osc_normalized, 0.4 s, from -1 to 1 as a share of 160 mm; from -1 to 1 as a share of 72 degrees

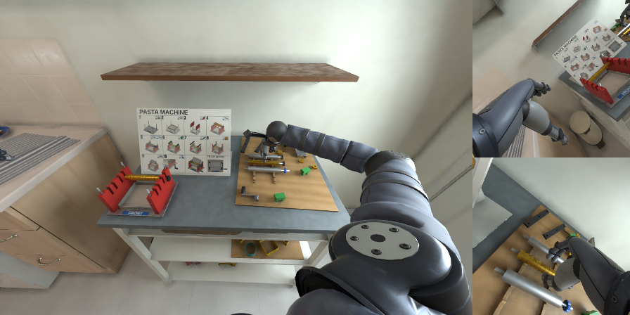R 542 -482 67, 0 1 -100, 79 -61 -1, 31, tips 15 24 124, 24 69 125, 7 70 125, -10 40 66, -22 39 59. L 693 321 254, 24 -29 -93, -59 72 -38, 96, tips 15 12 123, 21 -106 124, 4 -106 125, -13 -107 122, -28 -104 102. Base. Head -33 39. Camera 122 -48 537, 65 -43 -63, -55 -84 0

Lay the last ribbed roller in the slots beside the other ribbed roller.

[-0.002, -0.028, -0.017, -0.003, 0.002, 0.001, 0.34, 0.000, 0.000, 0.000, 0.000, 0.000, 0.000, 0.000, 0.000, 0.000, 0.000, 0.000, 0.000, 0.000, 0.000, 0.000, 0.000, 0.000, 0.000, 0.000, 0.000, 0.000, -1.00, 0.000, 0.000, 0.000, 0.000, 0.000, 0.000, 0.000, 0.000, 0.000, 0.000, 0.000, 0.000, 0.000, 0.000, 0.000, 0.000, 0.000, 0.000, 0.000, 0.000]
